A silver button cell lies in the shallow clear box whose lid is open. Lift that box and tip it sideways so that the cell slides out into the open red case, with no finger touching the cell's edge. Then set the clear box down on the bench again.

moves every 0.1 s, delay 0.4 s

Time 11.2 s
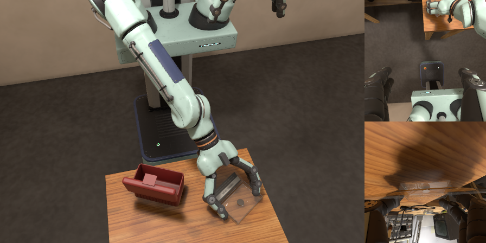C551 R537688339548571448578492562093t500438677i515562678m485545678e453592433 L541603429500600500403500478152t500592677i515409678m485409678e563541515

R480481503511512493500
R480481502512511493500
R481481503512510492500
R481480503513509491500
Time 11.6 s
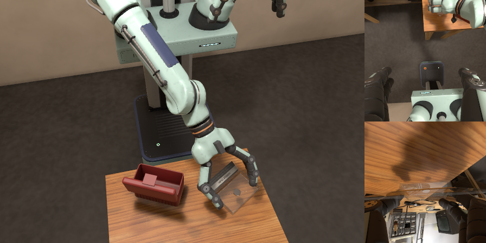C551 R533679342547572449582486556093t500438677i515562678m485545678e448585435 L541603429500600500403500478152t500592677i515409678m485409678e563541515

R482481504513508490500
R483483503513508489500
R483485503513508489500
R483486502512508489500
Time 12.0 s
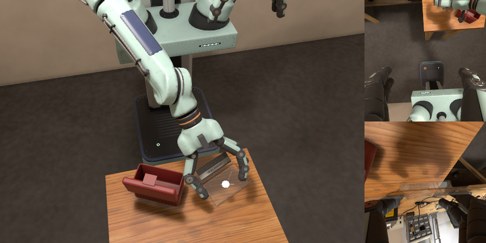C551 R523670343548575454587466536093t500438677i515562678m485545678e436581437 L541603429500600500403500478152t500592677i515409678m485409678e563541515

R483488502512508489500
R483490502513507489500
R483491502512507489500
R483492502512507488500
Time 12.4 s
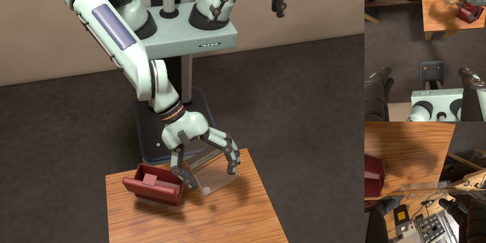C551 R517663345553575461585450519093t500438677i515562678m485545678e427581437 L541603429500600500403500478152t500592677i515409678m485409678e563541515

R483493503512507488500
R483495502512507488500
R484497502511506487500
R484499502511506487500
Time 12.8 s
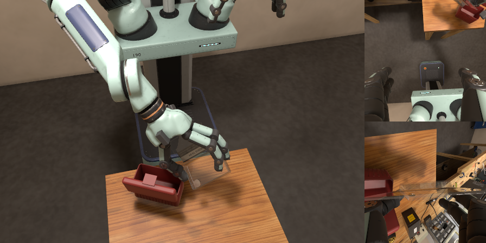C551 R510659346561573468576436499093t500438677i515562678m485545678e418583437 L541603429500600500403500478152t500592677i515409678m485409678e563541515

R484500502511506486500
R485500502510506487500
R486500501508505488500
R490500501507504490500
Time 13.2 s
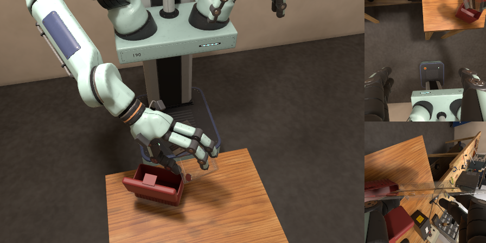C551 R503656347570566473563425480093t500438677i515562678m485545678e407587437 L541603429500600500403500478152t500592677i515409678m485409678e563541515

R493501501505503493500
R496500501
R499499501501500499500
hold
